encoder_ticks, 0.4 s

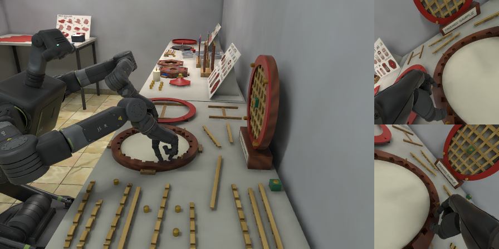R joints 122 49 -86 93 82 -66 24, 662 -211 42, 2 1 -100, 93 38 2, 7, tips 14 31 125, 15 63 126, 6 44 74, -10 40 66, -21 39 58. L joints 132 22 -93 109 73 -100 106, 554 53 44, 2 1 -100, -92 -38 -2, 40, tips 14 -8 125, 15 -84 126, 6 -44 74, -10 -40 66, -22 -38 58. Torso joints 67. Base. Camera 745 -1026 547, -1 91 -42, 100 3 4
3435,2610,1074,3108,2982,1295,2323,7,14,31,125,15,63,126,6,44,74,-10,40,66,-21,39,58,3551,2298,994,3291,2875,907,3254,40,14,-8,125,15,-84,126,6,-44,74,-10,-40,66,-22,-38,58,67,0,0,2048

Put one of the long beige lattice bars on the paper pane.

3442,2609,1078,3102,2989,1286,2316,8,15,29,124,15,65,126,6,43,74,-10,40,67,-21,39,59,3556,2298,999,3287,2882,903,3248,41,15,-9,125,14,-84,126,6,-44,74,-11,-40,66,-21,-39,59,67,0,0,2048
